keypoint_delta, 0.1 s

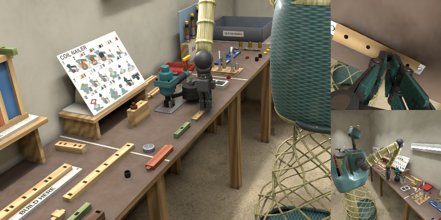R 120 806 1750, 0 100 0, 35 0 94, 8. Base. Camera 845, -4 42 91, 100 9 0

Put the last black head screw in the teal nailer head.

R500485500503501508497501493 B500500500
